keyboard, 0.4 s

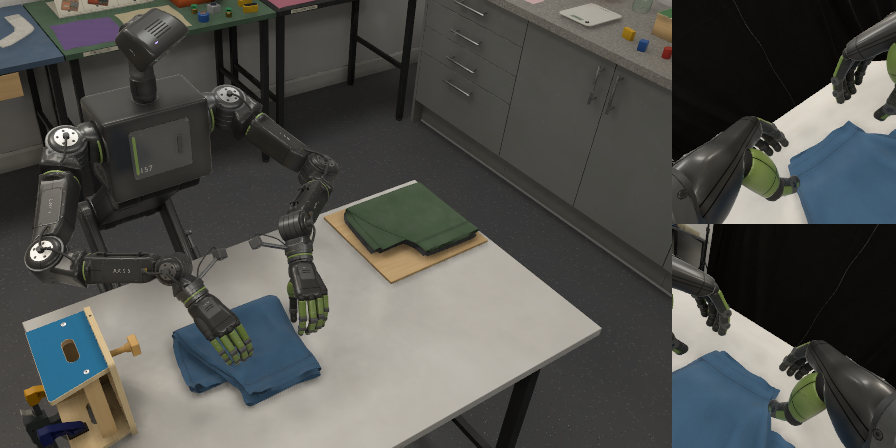R -155 1202 1087, 34 94 -9, 62 -30 -73, 46, tips 14 16 124, 21 77 126, 4 77 125, -12 78 122, -28 80 109. L -28 1208 1172, -5 94 -33, -39 29 88, 46, tips 15 -16 124, 21 -78 125, 4 -78 126, -13 -78 122, -27 -80 110. Base. Camera 1315, 3 62 79, 100 -5 0

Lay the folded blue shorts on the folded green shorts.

R> a38 r12 w38 q1 j2 L> a30 r11 w45 i2 q1 l1
